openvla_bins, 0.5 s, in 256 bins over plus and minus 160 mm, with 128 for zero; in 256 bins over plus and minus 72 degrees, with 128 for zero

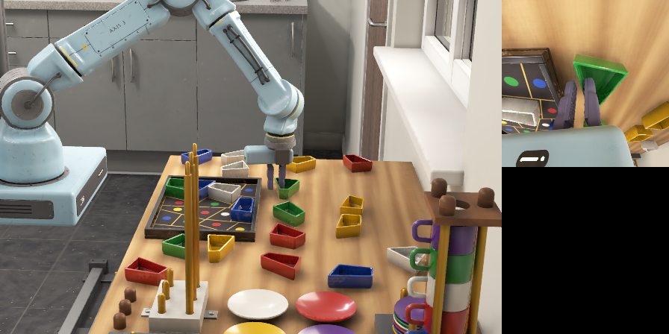R 63 37 1894, -1 95 32, 99 -3 13, 13. Base. Camera 678, 1 -95 -33

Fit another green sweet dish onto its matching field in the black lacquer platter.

128 128 128 128 128 128 0 128 128 128
